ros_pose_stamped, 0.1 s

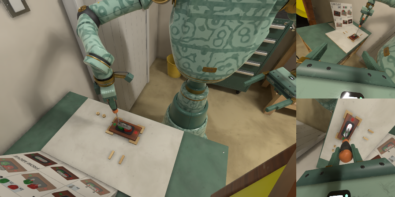R 349 -394 228, -2 1 -100, 90 43 -2, 33. L 302 144 306, 34 -86 -39, -92 -38 5, 110. Base. Camera 725 -185 709, -65 -11 -75, -15 99 -1
right_pose: {position: {x: 0.3491, y: -0.3941, z: 0.2278}, orientation: {x: -0.536, y: -0.844, z: 0.003, w: 0.010}}
right_gripper: {position: 0.0333}
left_pose: {position: {x: 0.3022, y: 0.1437, z: 0.3060}, orientation: {x: 0.701, y: -0.452, z: 0.448, w: 0.322}}
left_gripper: {position: 0.1100}
base: {forward: 0.0000, left: 0.0000, turn_left: 0.000}

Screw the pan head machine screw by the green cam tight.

right_pose: {position: {x: 0.3502, y: -0.3949, z: 0.2327}, orientation: {x: -0.464, y: -0.886, z: 0.005, w: 0.004}}
right_gripper: {position: 0.0238}
left_pose: {position: {x: 0.3025, y: 0.1435, z: 0.3059}, orientation: {x: 0.701, y: -0.452, z: 0.448, w: 0.322}}
